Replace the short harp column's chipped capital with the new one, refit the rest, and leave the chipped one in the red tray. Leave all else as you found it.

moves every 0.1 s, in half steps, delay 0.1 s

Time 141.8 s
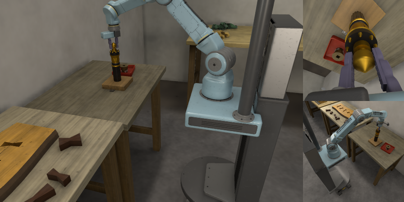C530 R444603586500600500416500446028e516531553

R504500496500558500500
R504500491500584500500
R504500489500600500500
R501500488502606499500
R499502489502606499500
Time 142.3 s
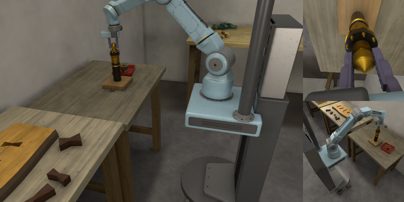C530 R445603583500600500401500511028e515529549

R495502491502606499500
R494502492501608497500e478502464
R495502494501592497500
R496502497501564497500
R497502499499544498500
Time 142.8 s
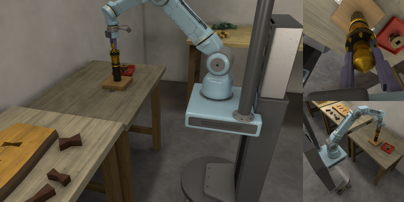C530 R443603581499600500449500586028e511529541

R498502501499538498500
R498502501499536498500
R498502501499536498500
R498502501499540498500
R494502501499566498500
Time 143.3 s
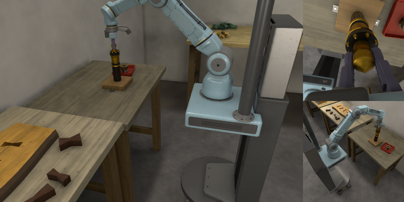C530 R442603580499600500483500598028e509530538

R492502502499592498500
R493502504499582498500
R497502504499556498500
R497502504499542498500
R499502503499538498500
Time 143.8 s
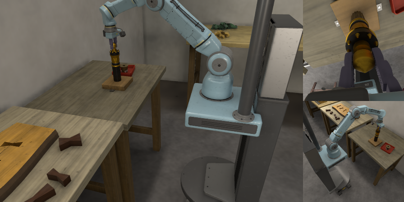C530 R439603581499600501549500587028e504533534

R499502503499538498500
R500502504499540498500
R497502508499564498500
R496502511499596498500
R497502513499612498500
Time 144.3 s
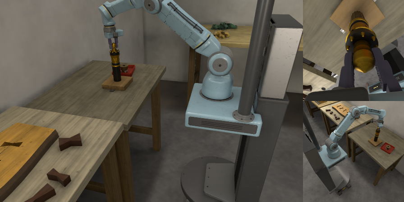C530 R438603582499600501583500556028e502535533

R500502513499616498500
R503502514499616498500e474528484
R505502515499616498500e476528483
R509504513499616498500e478524484
R511504512499614498500e480522483
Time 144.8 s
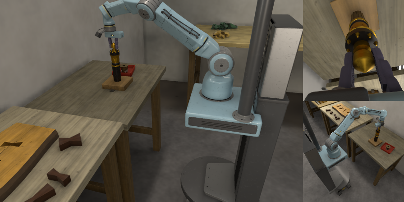C530 R438603586499600500587501451028e496541528

R513504509499616498500e479522481
R515504508499616498500e480524479
R516504505499616498500
R517504503499616498500
R515504499499616498500
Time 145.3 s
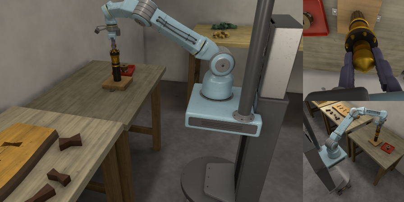C530 R441603587499600501495501400028e491546522

R514504497499616498500
R512504496499600498500
R509504495499576498500
R506504499499546498500
hold
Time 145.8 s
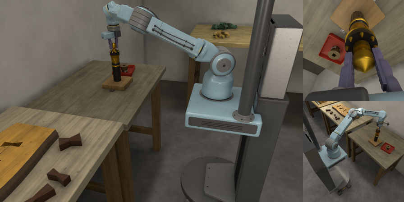C530 R444603586500600501420500440028e486553516

hold
R500500500500500500500
hold
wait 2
R501500502500500500512
hold
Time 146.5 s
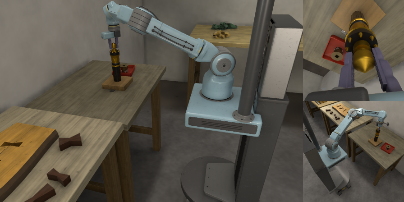C530 R444603586500600501417500444029e486554515

hold
hold
hold
R501502502500492500500
R504502507500480500500
R504502512500458500500
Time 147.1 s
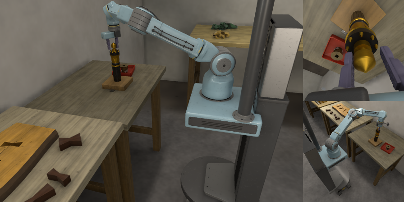C530 R444603586500600501419500442041e486554515

R497500513500432500500
R489500510498410501500
R484500508498392501500
R480500505500386500500
R479498499500384500500
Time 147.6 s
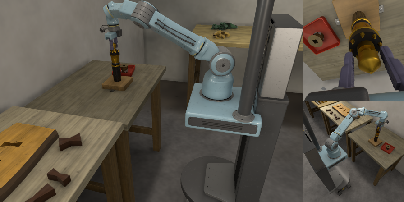C530 R443603589500600500476500403041e490548522

R479500495500384500500
R482500491498382501500
R485500488498382501500e513486516
R488500486500384500500e512488510
R490500480500384500500
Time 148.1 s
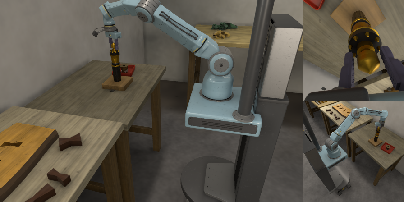C530 R438603587500600500577500436041e494543529

R495498480498384501500
R501498479498384501500
R505500479501382502500
R509500482501384502500
R512500485500382500500
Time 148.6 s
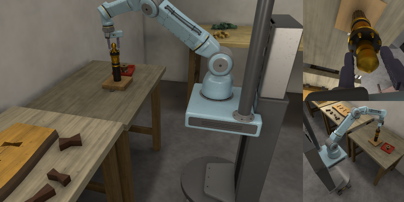C530 R437603582500600500592500540041e500537532

R516500487500382500500
R518500491500388500500
R520498495500390500500
R520498499498388501500
R520500504498390501500
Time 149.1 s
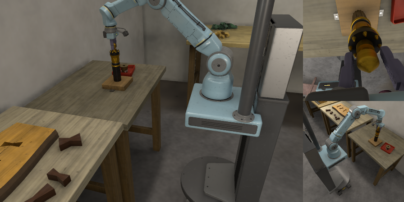C530 R441603579500600500505500600041e507530537

R518500509500390500500
R514500511500392500500e520492521
R511500512500392500500e516496523
R510500515498394501500e518500527
R506500517498398501500
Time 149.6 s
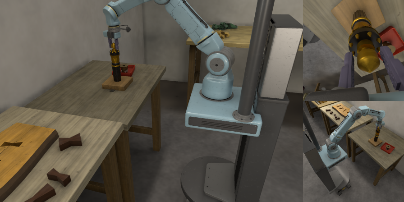C530 R446603581501600500417500555041e514528544

R503500519499400503500
R499500516501402502500
R496500513500408500495
R490500507500430500500
R489500505500454500461
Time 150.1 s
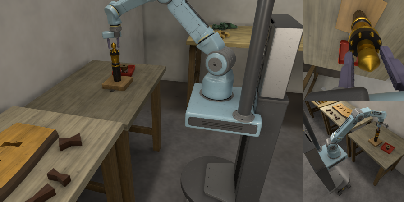C530 R446603585500600501406500466039e517530552

R494500501500478500500
hold
hold
hold
hold
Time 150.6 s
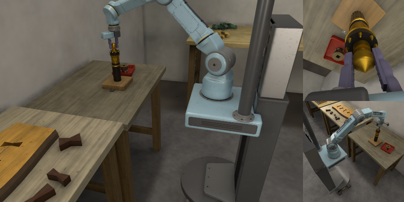C530 R444603586500600501416500446028e516531553

R504500498500528500500
R504500496500558500500
R504500491500582500500
R504500489499600498500
R501500488499606498500
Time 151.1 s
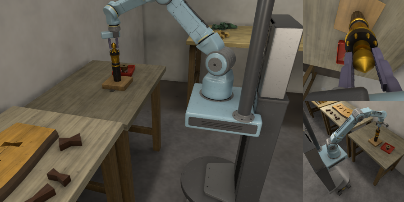C530 R445603584500600500402500480028e516530551

R499500489500608500500
R495500491499606498500
R494500492501606497500
R495500494501592497500
R496500497501564497500
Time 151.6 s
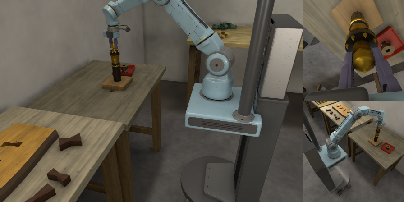C530 R444603581499600500431500573028e512529543

R497500499499546498500
R497500499499538498500
R498500501499536498500
R498500501499536498500
R498500501499542498500
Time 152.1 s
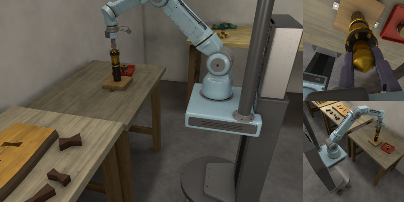C530 R442603580499600500472500596028e510530540

R494502501499568498500
R492502502499592498500
R493502504499580498500
R496502504499554498500
R497502504499540498500
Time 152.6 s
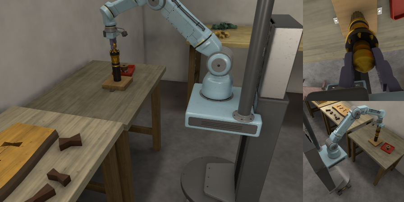C530 R440603580499600500534500594028e506532536

R497502504499538498500
R497502504499538498500
R498502505499540498500e486512489
R497502508499564498500
R496502511499596498500
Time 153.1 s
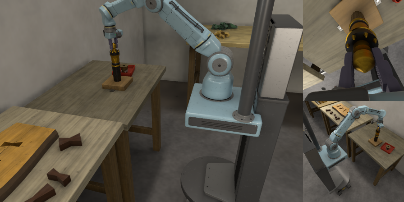C530 R439603581499600501567500574028e503534534

R497502513499612498500
R499502516499616498500
R504502516499616498500
R505502515499616498500
R509502513499616498500
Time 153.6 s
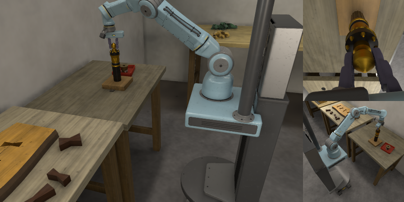C530 R438603584499600500598501482028e497539530

R511502512499616498500
R514502511499618498500e478524478
R515502508499616498500
R516502505499614498500
R517504503499614498500
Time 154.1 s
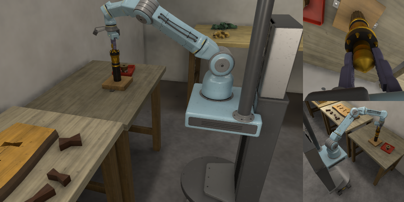C530 R440603587499600501527501404028e492545524

R515504499499618498500
R498500501500480500500
hold
hold
hold
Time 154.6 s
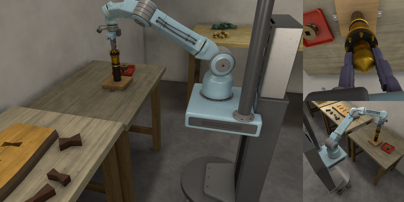C530 R442603587500600501491501400028e491546522

hold
R498500501500496500514
hold
R500500500
hold
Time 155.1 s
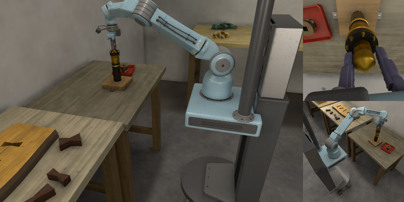C530 R441603587500600501493501400039e491546522

R500498500
R500488504
R501472511
R500450509
R501434502500500500530
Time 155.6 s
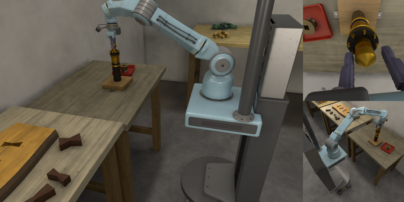C530 R442600588499600501493501400043e491545524

R504436489
R506446477
R511466454
R519482435
R525488416
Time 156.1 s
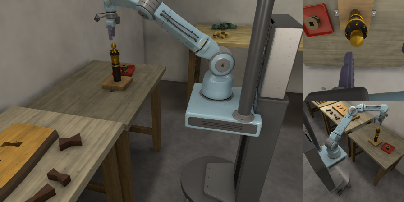C530 R443585584499600501493501400072e496538521

R527488410e527462412
R525490416
R520492425
R517492444
R511496463
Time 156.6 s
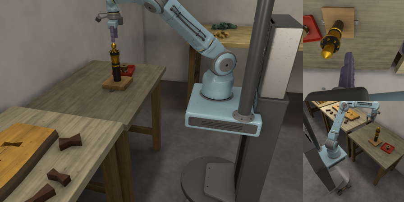C530 R450582561499600501493501400072e504528500

R505500484
hold
hold
hold
hold
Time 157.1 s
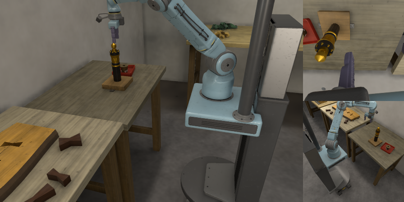C530 R451582556499600500493500400072e506527496

hold
hold
hold
hold
hold
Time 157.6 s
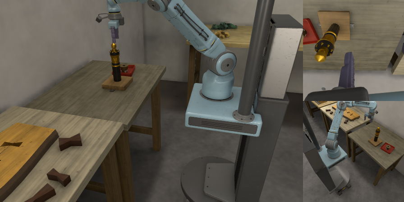C530 R451582556499600500493500400072e506527496

done
